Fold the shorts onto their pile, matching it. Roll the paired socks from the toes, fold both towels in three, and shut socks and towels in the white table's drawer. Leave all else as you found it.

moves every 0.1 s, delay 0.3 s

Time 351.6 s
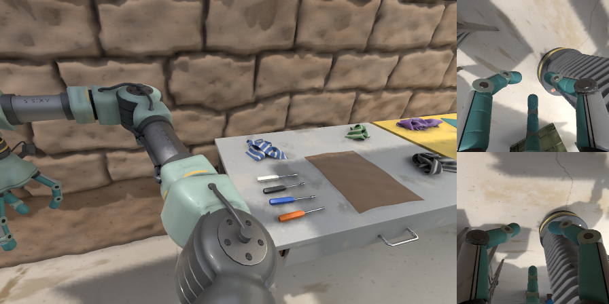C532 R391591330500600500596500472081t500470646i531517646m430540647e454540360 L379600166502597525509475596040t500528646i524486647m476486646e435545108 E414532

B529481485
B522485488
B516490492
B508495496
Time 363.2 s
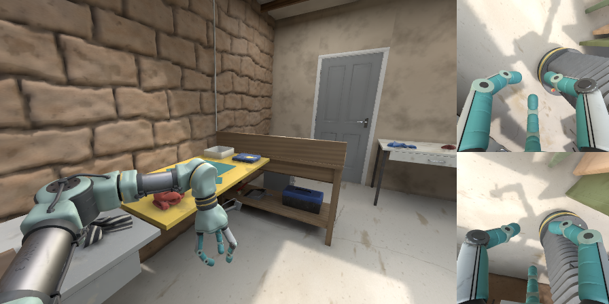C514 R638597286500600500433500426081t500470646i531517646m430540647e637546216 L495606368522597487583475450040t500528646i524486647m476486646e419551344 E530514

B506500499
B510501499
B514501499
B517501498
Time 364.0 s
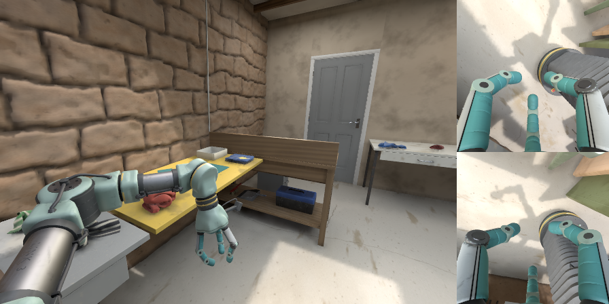C514 R638597287500600500433500426081t500470646i531517646m430540647e638546217 L496606369522597487583475450040t500528646i524486647m476486646e420551344 E530514

B532502496
B535502495
B538502494
B541502494
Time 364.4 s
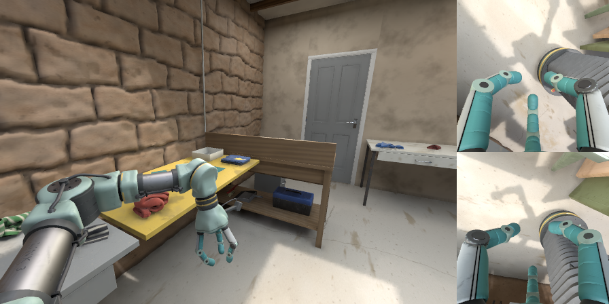C514 R638597287500600500433500426081t500470646i531517646m430540647e639546218 L496606369522597487583475450040t500528646i524486647m476486646e421551346 E530514

B544502494
B546502493
B548502493
B550502493
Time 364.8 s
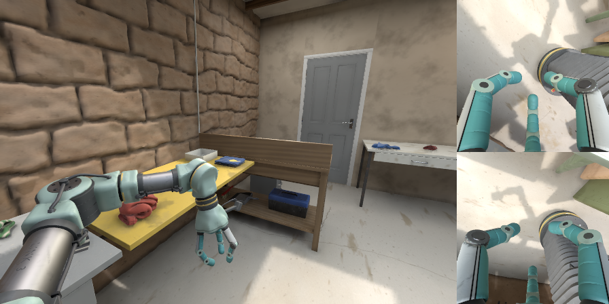C514 R638597287500600500433500426081t500470646i531517646m430540647e639546218 L496606369522597487583475450040t500528646i524486647m476486646e422551347 E530514

B553502493
B555502492
B556503491
B557503491
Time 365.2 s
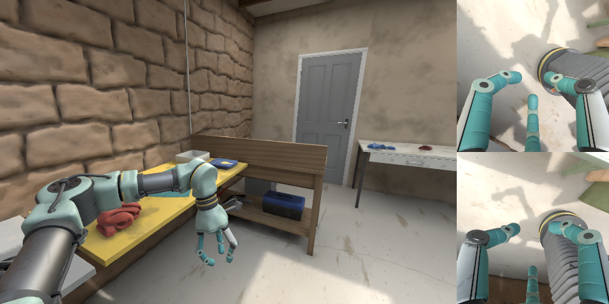C514 R638597286500600500433500426081t500470646i531517646m430540647e639546219 L496606369522597487583475450040t500528646i524486647m476486646e422551347 E530514

B559503492
B561502492
B562503491
B562503491
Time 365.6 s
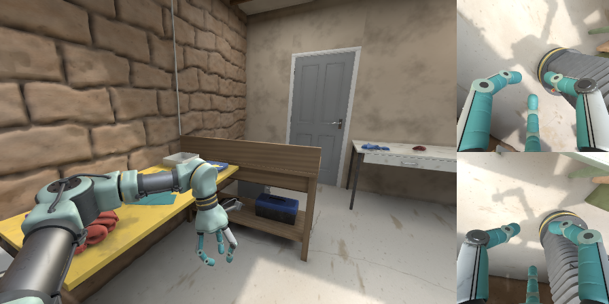C514 R638597286500600500433500426081t500470646i531517646m430540647e639546219 L496606368522597487583475450040t500528646i524486647m476486646e422551347 E530514

B563503491
B563502491
B564503490
B564503490
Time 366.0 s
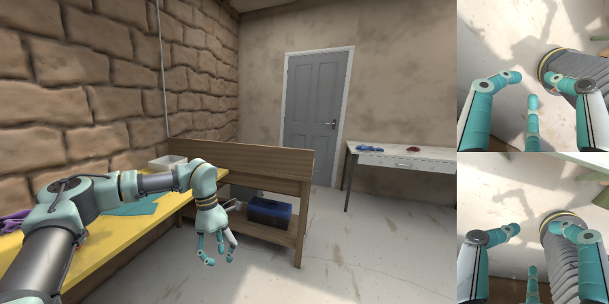C514 R638597286500600500433500426081t500470646i531517646m430540647e639546219 L496606368522597487583475450040t500528646i524486647m476486646e422551347 E530514

B564503491
B564502491
B564503491
B564503491
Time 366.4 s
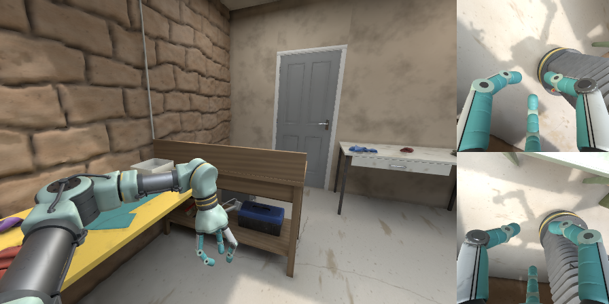C514 R638597286500600500433500426081t500470646i531517646m430540647e639546219 L496606368522597487583475450040t500528646i524486647m476486646e422551347 E530514

B563503491
B561502491
B560502491
B559503491
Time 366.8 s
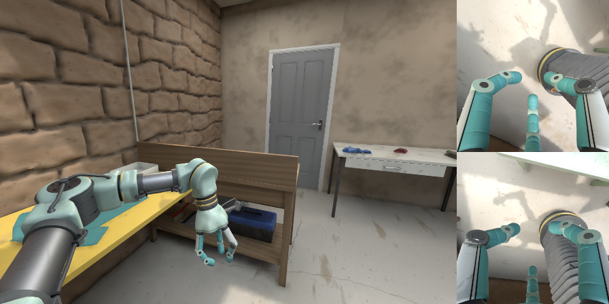C514 R638597286500600500433500426081t500470646i531517646m430540647e639546218 L496606368522597487583475450040t500528646i524486647m476486646e422551347 E530514

B558503492
B557503492
B555502492
B553502492
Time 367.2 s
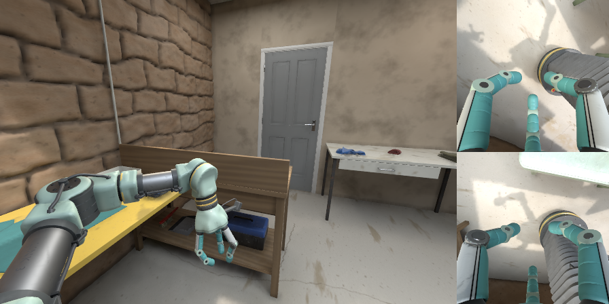C514 R638597286500600500433500426081t500470646i531517646m430540647e639546218 L496606368522597487583475450040t500528646i524486647m476486646e421551347 E530514

B551502493
B549502493
B546502493
B544502494
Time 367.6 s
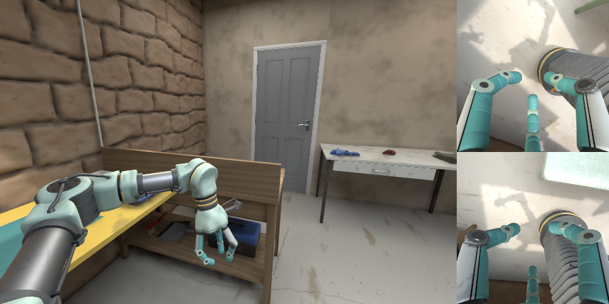C514 R638597286500600500433500426081t500470646i531517646m430540647e639546218 L496606368522597487583475450040t500528646i524486647m476486646e421551346 E530514

B541502494
B539502494
B536502495
B533502495
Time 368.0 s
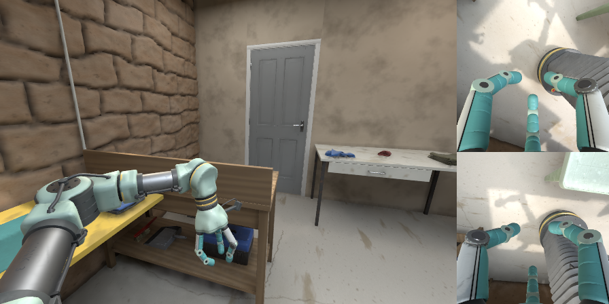C514 R638597286500600500433500426081t500470646i531517646m430540647e639546217 L496606368522597487583475450040t500528646i524486647m476486646e421551346 E530514

B530501496
B528501496
B524501497
B521501497
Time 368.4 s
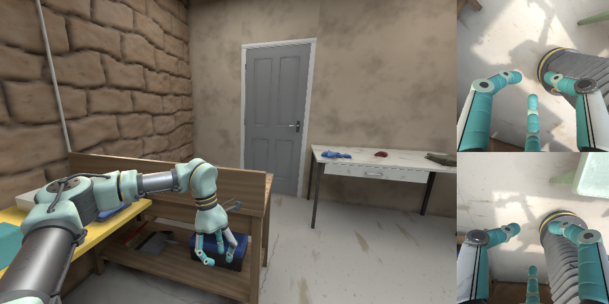C514 R638597286500600500433500426081t500470646i531517646m430540647e638546217 L496606368522597487583475450040t500528646i524486647m476486646e420551345 E530514

B518501497
B515501498
B511501498
B507500499
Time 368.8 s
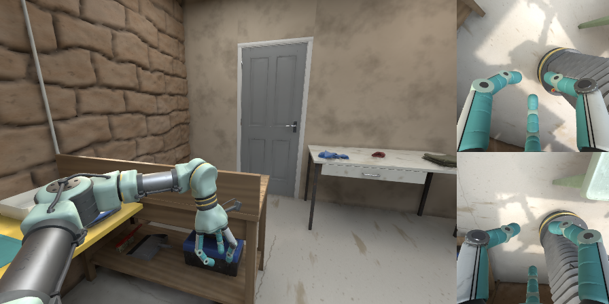C514 R638597286500600500433500426081t500470646i531517646m430540647e638546216 L496606368522597487583475450040t500528646i524486647m476486646e419551343 E530514

B504500499
B502500500
B504501499
B509501497
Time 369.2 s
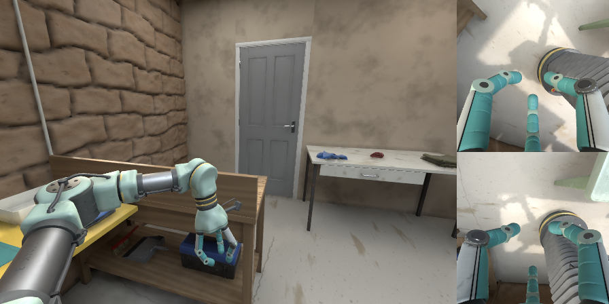C514 R638597286500600500433500426081t500470646i531517646m430540647e638546215 L496606368522597487583475450040t500528646i524486647m476486646e420551343 E530514

B515501495
B520501493
B525501491
B530502489
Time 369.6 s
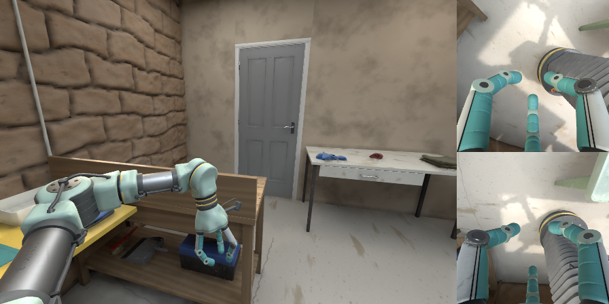C514 R638596287500600500433500426081t500470646i531518646m430540647e639546218 L496606369522597487583474450040t500528646i524486647m476486646e421551346 E530514

B535502488
B540503487
B544503486
B547503484
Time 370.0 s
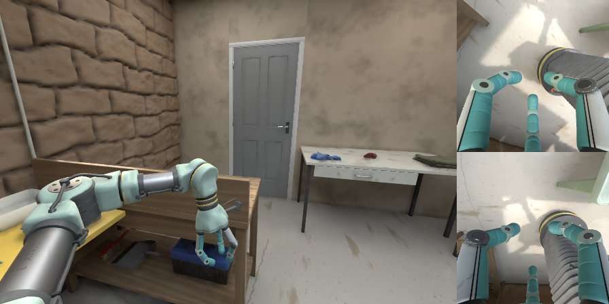C514 R638597287500600500433500426081t500470646i531517646m430540647e639546218 L496606369522597487583475450040t500528646i524486647m476486646e422551347 E530514

B550502483
B553503482
B556503481
B558503480
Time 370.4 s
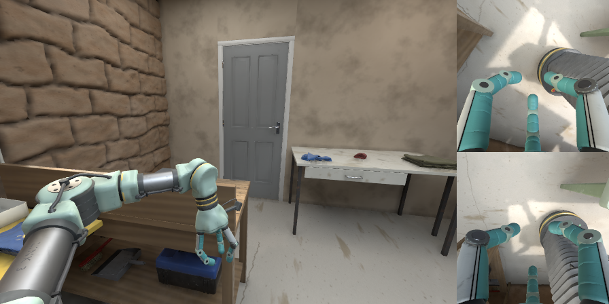C514 R638597287500600500433500426081t500470646i531517646m430540647e639546218 L496606369522597487583474450040t500528646i524486647m476486646e422551347 E530514

B560503480
B561503479
B562503479
B562503479
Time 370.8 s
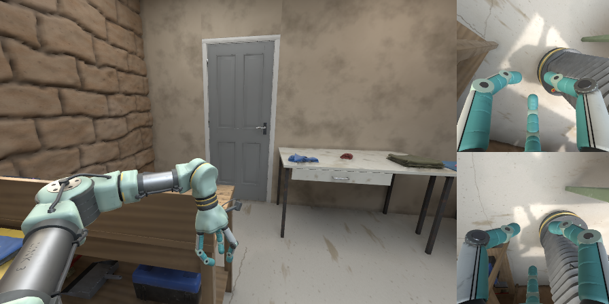C514 R638597286500600500433500426081t500470646i531517646m430540647e639546218 L496606369522597487583475450040t500528646i524486647m476486646e422551347 E530514

B562503479
B561503479
B560503480
B558503480
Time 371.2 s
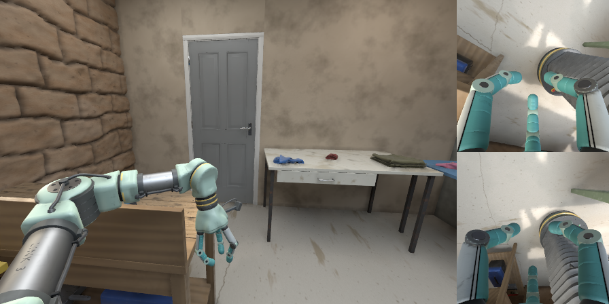C514 R638597286500600500433500426081t500470646i531517646m430540647e639546218 L496606368522597487583475450040t500528646i524486647m476486646e422551347 E530514

B556503481
B553503482
B550503483
B547503484
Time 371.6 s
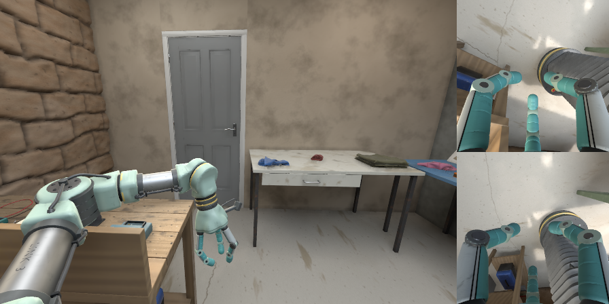C514 R638597286500600500433500426081t500470646i531517646m430540647e639546217 L496606368522597487583475450040t500528646i524486647m476486646e422551347 E530514

B543503485
B539502487
B534502488
B530502490
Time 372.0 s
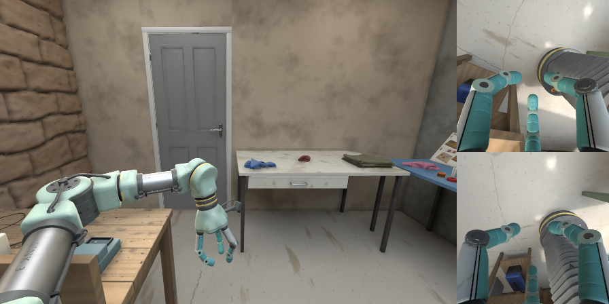C514 R638597286500600500433500426081t500470646i531517646m430540647e639546217 L496606368522597487583475450040t500528646i524486647m476486646e421551346 E530514

B525502491
B520501493
B514501495
B509501497
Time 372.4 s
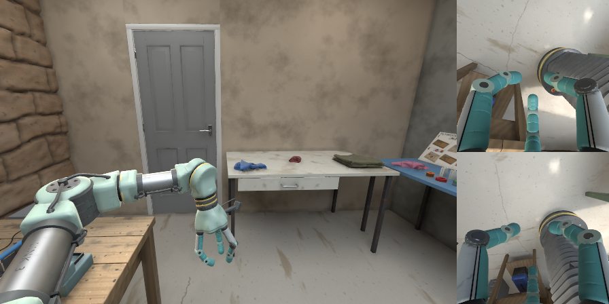C514 R638597286500600500433500426081t500470646i531517646m430540647e638546216 L496606368522597487583475450040t500528646i524486647m476486646e420551345 E530514

hold
B503499500
B506499502
B511498503
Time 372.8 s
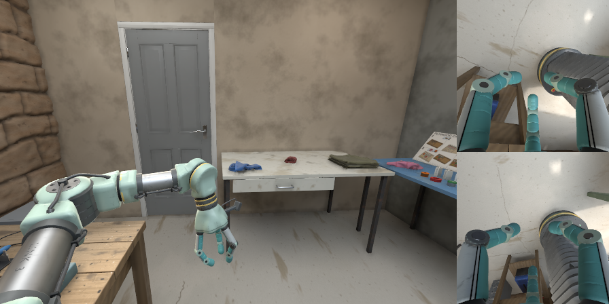C514 R638597286500600500433500426081t500470646i531517646m430540647e637546215 L496606368522597487583475450040t500528646i524486647m476486646e419551343 E530514

B516498504
B520497505
B525497506
B529496507
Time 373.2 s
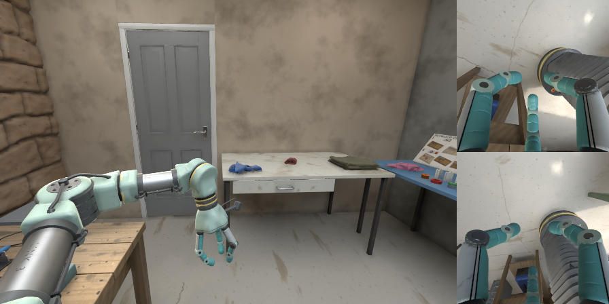C514 R638597287500600500433500426081t500470646i531517646m430540647e639546218 L496606369522597487583475450040t500528646i524486647m476486646e421551346 E530514

B533495507
B537495508
B541495509
B545494511
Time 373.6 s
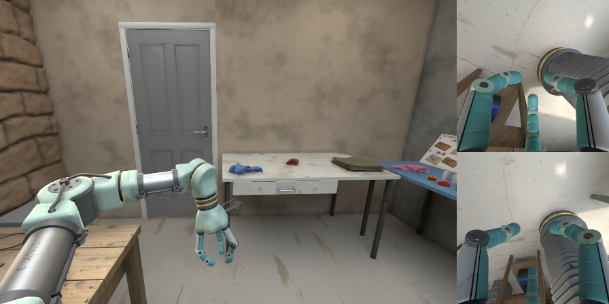C514 R638597287500600500433500426081t500470646i531517646m430540647e639546218 L496606369522597487583475450040t500528646i524486647m476486646e421551346 E530514

B548493511
B551493512
B553493512
B556493513
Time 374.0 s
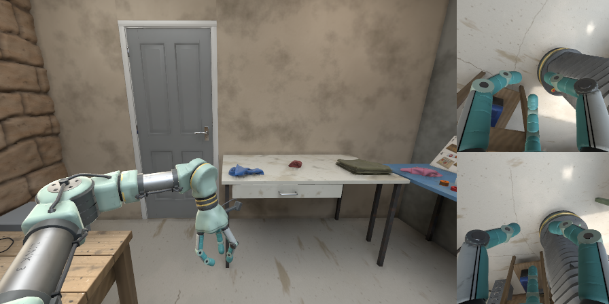C514 R638597287500600500433500426081t500470646i531517646m430540647e638546217 L496606369522597487583475450040t500528646i524486647m476486646e420551344 E530514

B558492513
B560492514
B561492514
B562492515
